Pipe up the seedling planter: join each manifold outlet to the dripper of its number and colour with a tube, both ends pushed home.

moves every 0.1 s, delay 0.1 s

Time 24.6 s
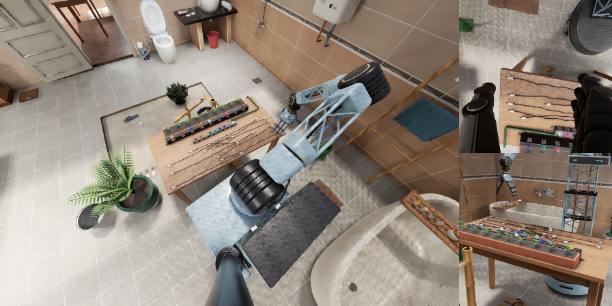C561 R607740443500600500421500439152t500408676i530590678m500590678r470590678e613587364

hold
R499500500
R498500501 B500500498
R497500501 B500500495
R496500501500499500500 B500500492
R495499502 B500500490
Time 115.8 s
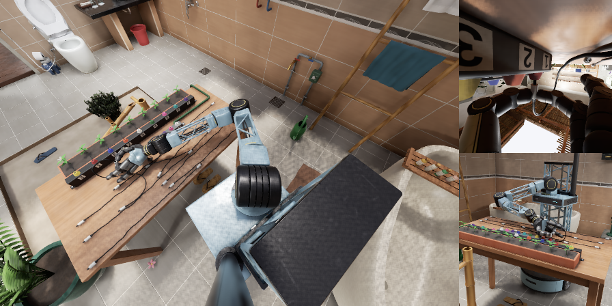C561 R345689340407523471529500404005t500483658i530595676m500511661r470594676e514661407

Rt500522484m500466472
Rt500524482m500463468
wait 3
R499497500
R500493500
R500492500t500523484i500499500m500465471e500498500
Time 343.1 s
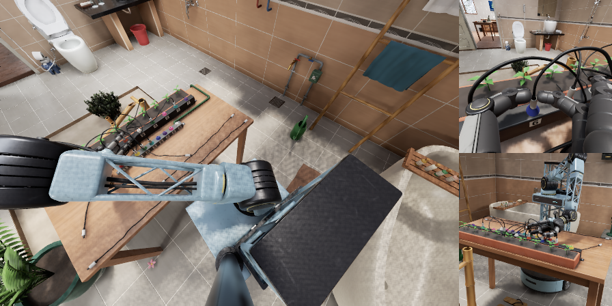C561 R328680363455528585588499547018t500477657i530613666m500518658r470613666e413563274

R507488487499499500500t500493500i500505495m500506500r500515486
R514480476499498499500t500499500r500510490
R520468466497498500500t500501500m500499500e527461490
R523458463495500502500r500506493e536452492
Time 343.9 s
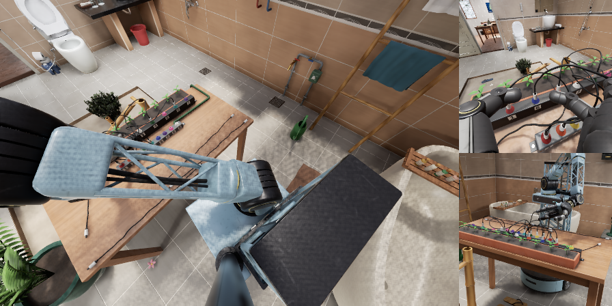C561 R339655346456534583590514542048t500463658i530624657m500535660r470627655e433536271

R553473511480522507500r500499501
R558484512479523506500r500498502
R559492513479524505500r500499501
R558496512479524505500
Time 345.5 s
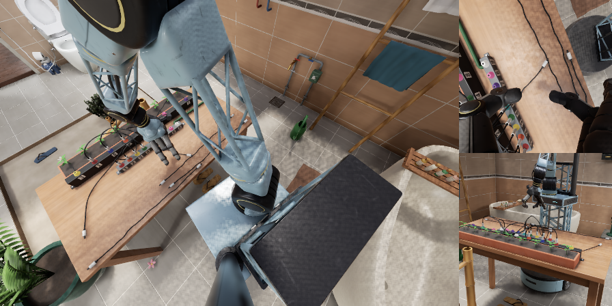C561 R423662360518597515532509406048t500463658i530624657m500535660r470625657e475508307

R527542508489519498500
R519530505493511497500
R509515501
hold
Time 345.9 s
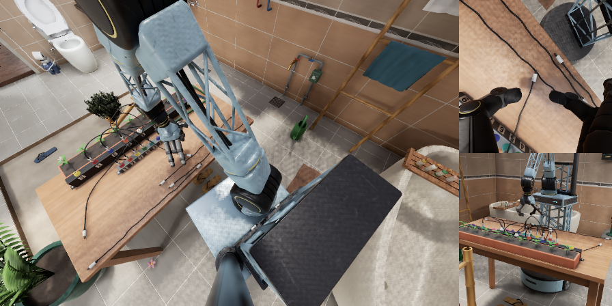C561 R435680362522597493504492400048t500463658i530624657m500535660r470625657e466516321

R500500500500500500500
hold
R500501500t500501500m500498500
R501509500500502500500t500505500m500495500
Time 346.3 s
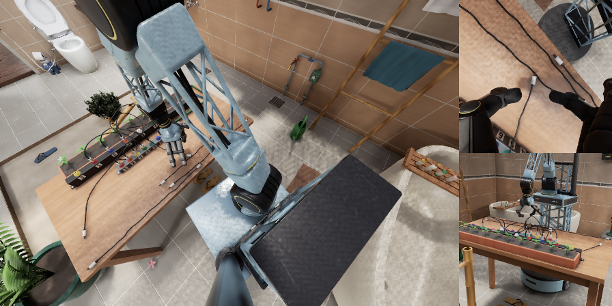C561 R436681362522597492503492400048t500463658i530624657m500535660r470625657e465517322

R502519499500504500500t500508500m500491500
R501525500500505500500t500510500m500489500
R501526499500505500500t500506500m500495500
R502527499500505500500t500504500m500495500
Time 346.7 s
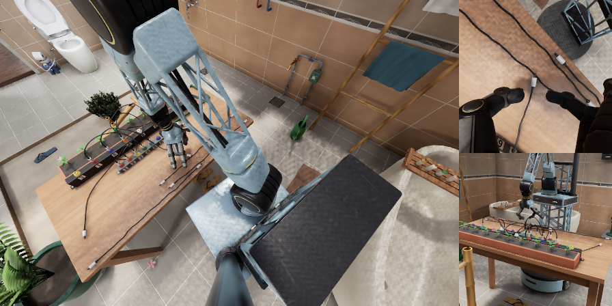C561 R436688362522597491498491400034t500470658i530624657m500527660r470625657e461520325

R502528498500506500500t500502500m500498500
R501529498500506500500t500502500e482518512
R501528499500505500500t500500499m500498499r500499500e483518512
R501523499t500504497i500497503m500491496r500497503e487515510
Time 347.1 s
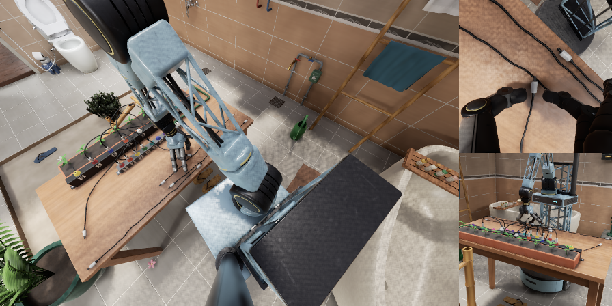C561 R437699361522597489490491401026t500473658i530624657m500523660r470625657e453527331

R501516500t500500499i500501500m500499500r500500499e491510508
R500508500500500501500t500504499i500498502m500495499r500498502e496505504
Rt500500501i500501499m500505502r500500499
hold
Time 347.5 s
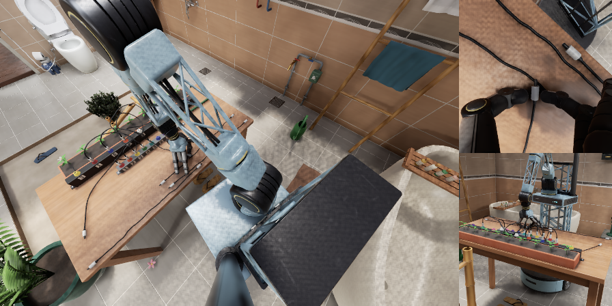C561 R437706361522597489487491401020t500476656i530624657m500519659r470622660e449532334

Rt500499502
Rm500502501
R500503499t500498503r500505496
R500505499
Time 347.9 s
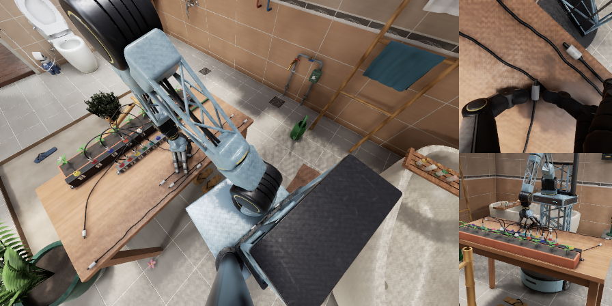C561 R437706361521597489487492401023t500476657i530624657m500522660r470619662e449532334

hold
Rr500504496
Rt500497504
hold
Rt500499503m500499501
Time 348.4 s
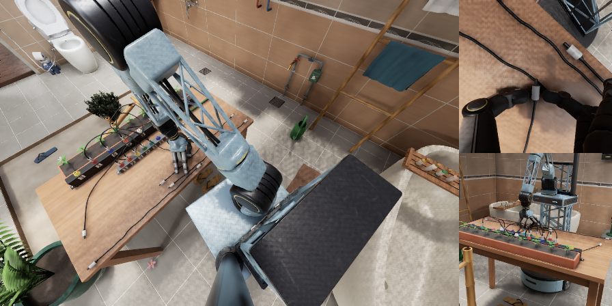C561 R437706362521597490487492401023t500477656i530624657m500522660r470622659e449532334

R500504499t500503502m500495501r500503497
R500503499m500495500
Rt500503501m500495500
Rt500503501m500500499
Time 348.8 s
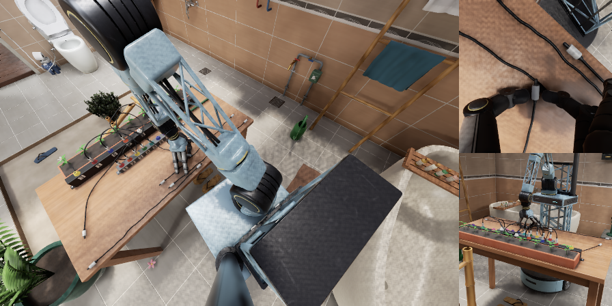C561 R437706362521597490487492401019t500478657i530624657m500521661r470621661e449532334

Rm500501500
Rt500502501
Rt500502501
R501502499t500503501
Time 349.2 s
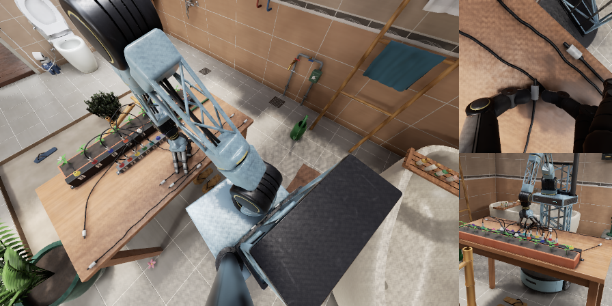C561 R437706362521597489487492401016t500481657i530624657m500520660r470620661e449532334

R501499499
R500496499t500503501
R500492499t500503501
R499487500t500503500
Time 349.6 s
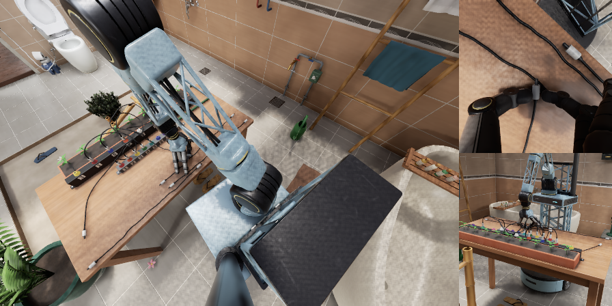C561 R437705361521597489487491401014t500483658i530624657m500521660r470620661e450531334

R495478503503499503500t500503500
R490470505507498508500t500503500e522474478
R486462506511496513500t500503500e529467466
R485459507515494516500t500503500
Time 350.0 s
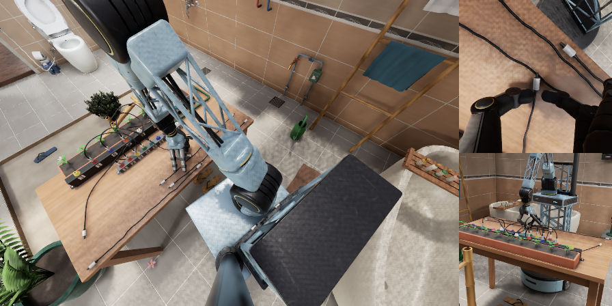C561 R435697362516598493489495401011t500487658i530624657m500521660r470620661e456525328

R484457508517494518500t500503500
R483456508517494521500t500501500m500499500
R484460508515494521500t500505496i500497503m500487494r500502498
R487468507512495518500t500501500i500501500m500497500r500504496
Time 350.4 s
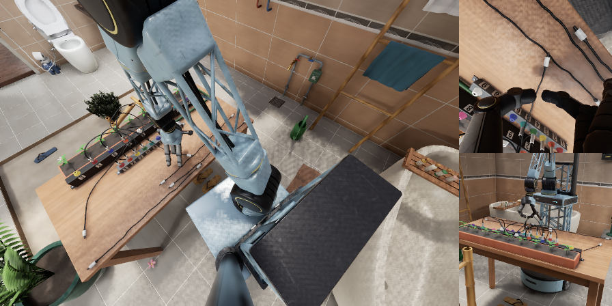C561 R427680366490598516496516401008t500490658i530624657m500521660r470620661e473511314

R488474506509496515500t500501501m500496501
R488477506508497514500t500500502i500501499m500498503
R489479507507497513500m500496501
R489482506505497512500m500495500e521496507
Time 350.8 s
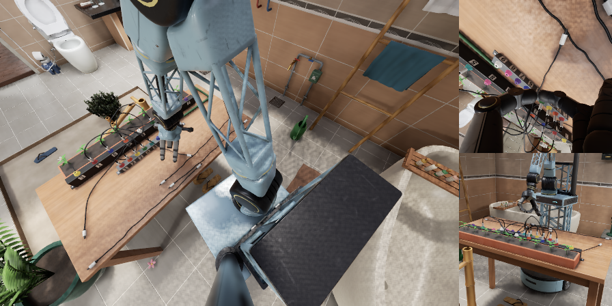C561 R421667369467590529496530405000t500491658i530624658m500515660r470620661e488505311

R489484506504498511500m500494500e516498506
R489485505504498511500t500500499m500496499e512498504
R490485506504497511500t500502499i500498501m500497498r500501499e509499503
R484484509504496514500t500503498i500497503m500497497r500499500e504501506
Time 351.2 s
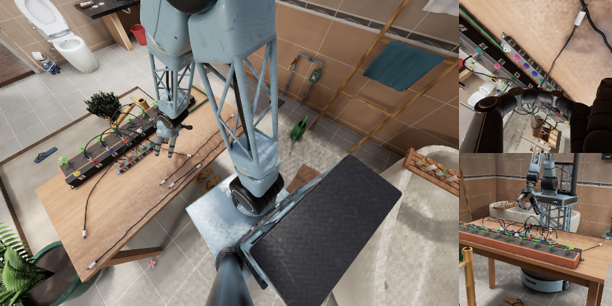C561 R416660372452581534494536407000t500490659i530622659m500510661r470620661e495504313

R474481515503495519500i500497503r500499501e499504516
R467481518502493523500i500499501m500497498r500499500
R465492520500492522500t500502499
R466505520497492520500r500501499e472523550
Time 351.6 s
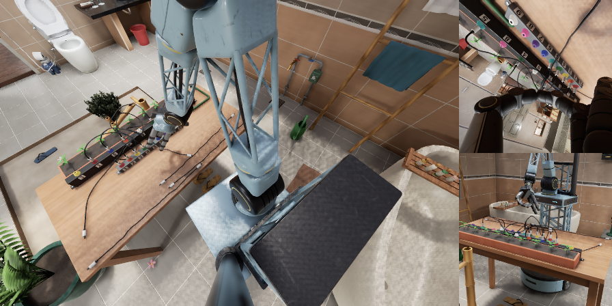C561 R406652378432565533491538408000t500491658i530618663m500511660r470616664e495505319

R468514519495493518500r500495503e465529552
R476522515493493516500t500501499e468533554
R484529511492494514500i500499500e475538558
R487533510491494512500e477542557
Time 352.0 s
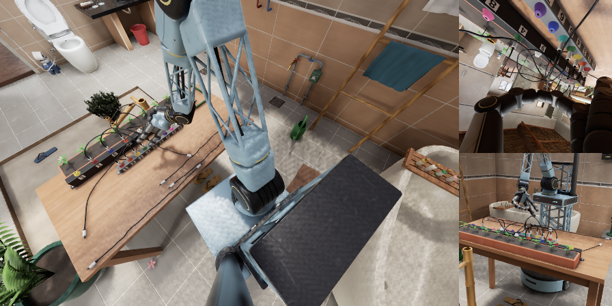C561 R393656384415548522492529405000t500491658i530617664m500511660r470613666e484516339

R489534508490494512500m500498499r500499501e473544550
R493536506490495511500i500496503e475547547
R497537504489495511500i500495504e483550549
R498536504489496510500
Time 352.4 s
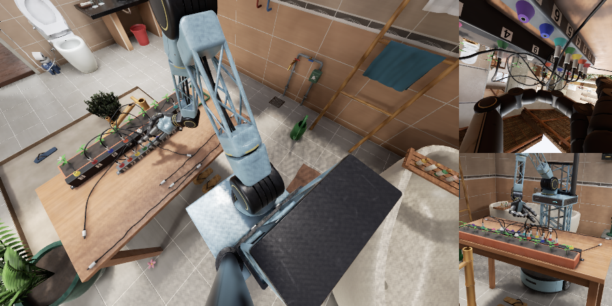C561 R388669387407535509496515401000t500491658i530615664m500511660r470611668e474533360

R498533502491496508500
R498529501493497506500t500501499i500499500
R500517500
R501507501
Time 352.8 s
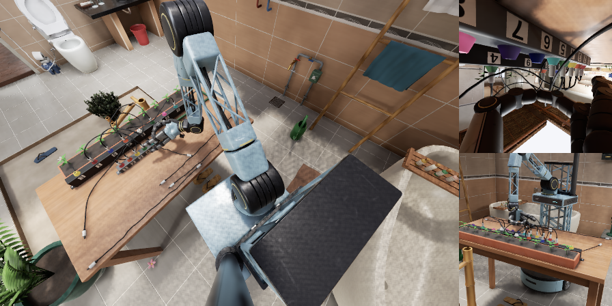C561 R387682388403524500501501400000t500491658i530611668m500511660r470610668e470552377

hold
hold
hold
hold
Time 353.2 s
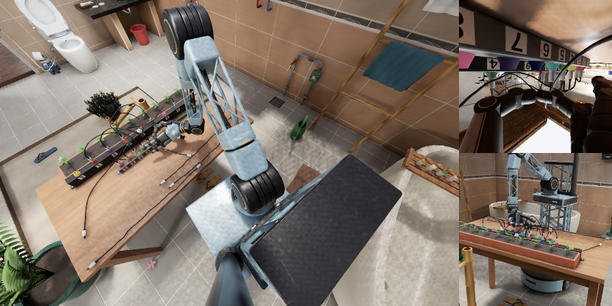C561 R387684388403523499501500400000t500491658i530611667m500511660r470610668e470554378

R501485499500500497500t500498500i500501499m500501499r500501499
R503470498499500494500t500487502i500507496m500511500r500507495
R506463496499501490500t500476501i500511492m500521500r500512491e522450467
R507467496499501487500t500474500i500512491m500523500r500512491e524450463
